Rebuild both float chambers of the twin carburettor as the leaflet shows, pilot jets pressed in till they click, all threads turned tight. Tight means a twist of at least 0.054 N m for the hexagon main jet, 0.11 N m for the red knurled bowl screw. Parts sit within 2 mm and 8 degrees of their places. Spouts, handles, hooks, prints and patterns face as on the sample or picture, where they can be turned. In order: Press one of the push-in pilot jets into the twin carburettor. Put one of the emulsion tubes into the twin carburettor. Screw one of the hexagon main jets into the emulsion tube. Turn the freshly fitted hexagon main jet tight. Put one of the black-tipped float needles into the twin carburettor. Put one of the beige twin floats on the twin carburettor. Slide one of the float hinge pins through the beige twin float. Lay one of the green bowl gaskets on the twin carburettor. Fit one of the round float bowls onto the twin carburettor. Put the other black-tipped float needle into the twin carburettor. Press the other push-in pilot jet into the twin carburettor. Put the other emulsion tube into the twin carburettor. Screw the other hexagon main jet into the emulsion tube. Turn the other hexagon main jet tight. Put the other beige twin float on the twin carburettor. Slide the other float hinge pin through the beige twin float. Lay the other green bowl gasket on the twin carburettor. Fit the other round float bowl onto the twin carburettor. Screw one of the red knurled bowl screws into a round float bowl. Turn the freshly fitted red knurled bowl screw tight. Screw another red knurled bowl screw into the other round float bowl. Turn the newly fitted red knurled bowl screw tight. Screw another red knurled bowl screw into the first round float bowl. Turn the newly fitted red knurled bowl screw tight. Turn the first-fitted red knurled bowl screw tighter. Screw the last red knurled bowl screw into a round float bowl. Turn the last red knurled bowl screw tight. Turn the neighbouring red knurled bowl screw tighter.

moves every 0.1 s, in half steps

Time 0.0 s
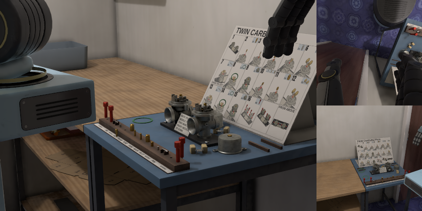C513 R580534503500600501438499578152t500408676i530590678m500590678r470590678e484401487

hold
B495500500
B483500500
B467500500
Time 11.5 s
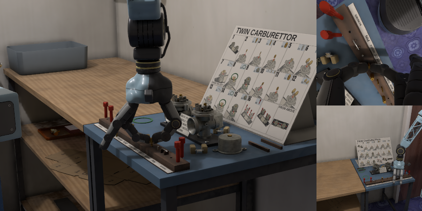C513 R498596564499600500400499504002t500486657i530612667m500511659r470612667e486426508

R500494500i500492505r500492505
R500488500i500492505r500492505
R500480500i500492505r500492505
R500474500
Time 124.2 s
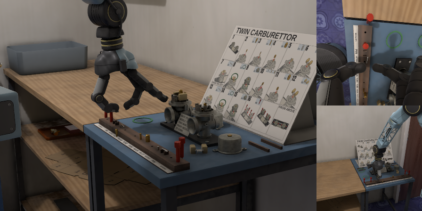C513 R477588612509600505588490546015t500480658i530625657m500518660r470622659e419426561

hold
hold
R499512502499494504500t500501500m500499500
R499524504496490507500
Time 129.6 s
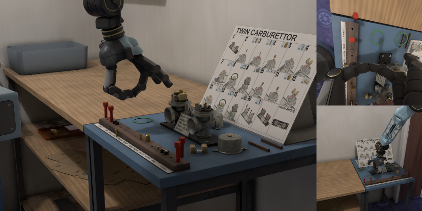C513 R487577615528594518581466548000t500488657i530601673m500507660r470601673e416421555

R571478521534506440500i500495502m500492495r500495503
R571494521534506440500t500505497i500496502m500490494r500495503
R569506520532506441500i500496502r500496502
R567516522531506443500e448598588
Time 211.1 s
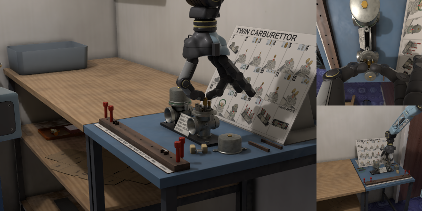C513 R534576587499600500595501530004t500484658i530619662m500512661r470618662e468427536

R498500499500608500500i500492506r500492506
R498500499500608500500i500492506r500492505
R498500499500608500500i500492505r500492505
R498500499498608499500i500492505r500492505
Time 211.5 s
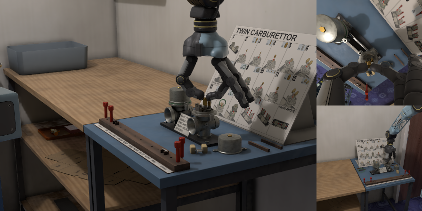C513 R534576587499600501590501456004t500485658i530610669m500512661r470608669e461428543

R497500501498610499500r500492505
R497500501500610500500i500494503r500492505
R497500501500608500500
R498500499500606500500i500495502r500496502
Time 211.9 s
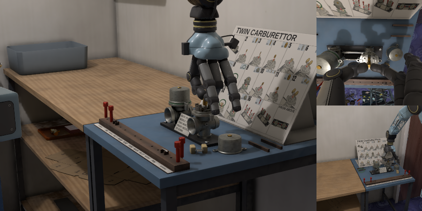C513 R534576587499600501534501406004t500485659i530602673m500513661r470600674e454430551

R498500499498604499500i500495502
R498500499500604500500i500495502m500471479
R498500499499602502500
R498500499499574502500i500497501r500499500
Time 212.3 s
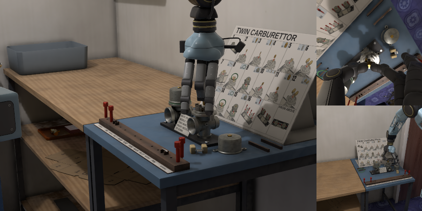C513 R534576587499600501463500407004t500485659i530596675m500512661r470598675e448434558

R498500499498536499500
hold
Rt500517488r500498501
hold
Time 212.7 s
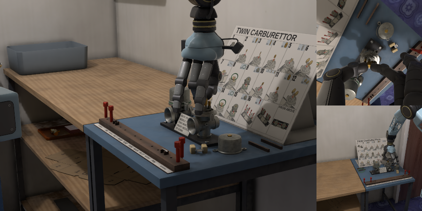C513 R534576587500600500449500414004t500485659i530594676m500512661r470596676e446435560

Rt500511492m500480487r500499500
R498500499500496500500t500503499m500495498r500501500
R498498499500482500500t500499500m500501500r500502499
R498496499500446500500
R500494500500414500500t500499500m500502500
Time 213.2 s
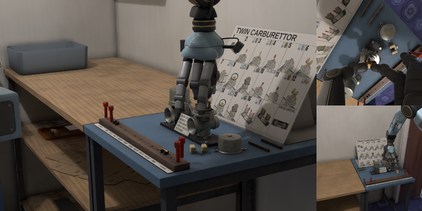C513 R533576587500600500462500407005t500484659i530594676m500513662r470596676e447434559

R502494501500398500500t500498500
R502496501500394500500t500496500i500510495m500504500r500509495
R500500500500394500500i500520489m500503499r500517490
R502498501500396500500t500498499r500516490
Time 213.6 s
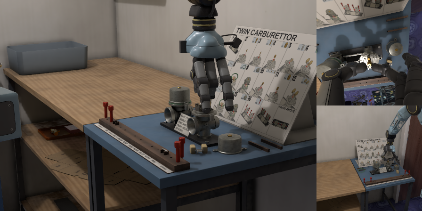C513 R534575587500600500533500406011t500481659i530603672m500516661r470604671e453430551

R501498498500396500500i500515490r500516489
R500500500500394500500i500512491r500512491
R500500500500392500500i500510493r500509493
R502500501499390502500i500507495r500506495
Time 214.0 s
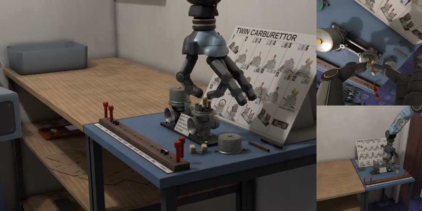C513 R534575587500600500588500453012t500481658i530621660m500517661r470621660e460427544

R500500500499390502500i500503497
R501500498502392501500i500501499
R500498500502392501500
R503498499500392500500i500504496
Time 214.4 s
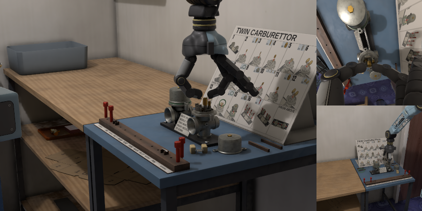C513 R534575587499600500596501527012t500481658i530621660m500517661r470624657e467426536

R502502501500392500500
R500506500500392500500
R500506500500400500500
R500506500500438500500
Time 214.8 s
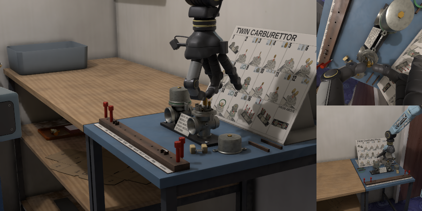C513 R534576588500600500553500585012t500481658i530622660m500517661r470624657e474426529

R500502500499476502500
hold
hold
Ri500503497m500499499
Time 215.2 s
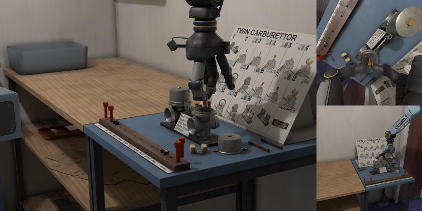C513 R534576588499600500543501590012t500481658i530622660m500517661r470624657e475427528

R500500500500504500500t500504500m500495499
R502500501500508500500t500505500
R500500500500520500500m500495500
R500500500501536498500t500504500m500495500
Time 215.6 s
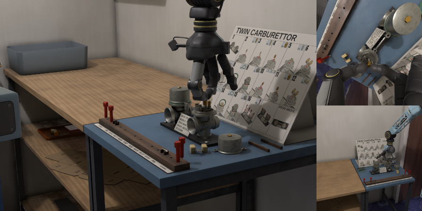C513 R534576588499600500551501586005t500484658i530621660m500513660r470624657e475427528

R500500500501566498500t500502499i500503497m500496498
R500502500500592500500t500508495i500500499m500486491r500495505
R500502500500606500500t500514490i500497503m500477483r500493506
R498502499500608500500t500516489i500494505m500474481r500493506
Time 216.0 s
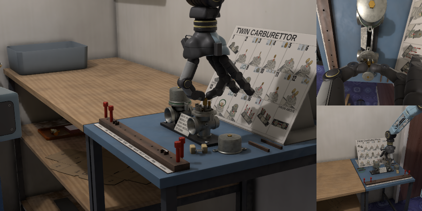C513 R534576588499600500588501548005t500484658i530618663m500512660r470622660e469426534

R498500499500610500500t500517489i500494505m500473481r500490508
R498500499500610500500i500493505r500494505
R497500501500608500500t500517489i500494504r500495503
R497502501500608500500i500496503
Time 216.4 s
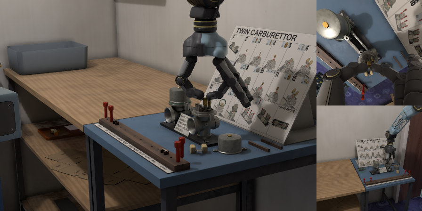C513 R534576587499600501594501465004t500485658i530610669m500513661r470609669e463427541

R497502501500608500500i500495503m500472480r500496502
R497502501498608499500r500494504
R497502501498608499500i500498501r500493504
R497502501498608499500i500497501
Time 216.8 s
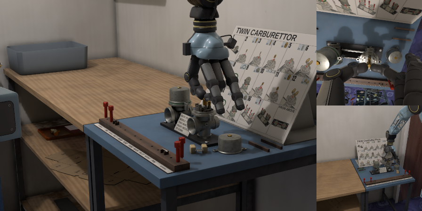C513 R534576587499600500544501410004t500485658i530606672m500513661r470603673e456429549

R497502501500606500500e462520547
R497502501500606500500i500496502r500497501
R498502499499604502500i500494503r500497501
R498502499499602502500
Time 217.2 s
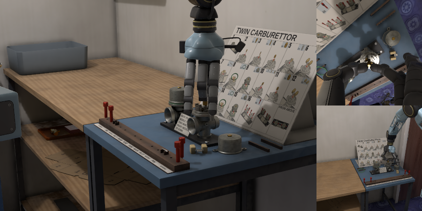C513 R534576587499600501472500404004t500485658i530600674m500512661r470598675e449433557

R500502500499574502500r500496501
R500502500498536499500i500497501
hold
Ri500497501r500499501
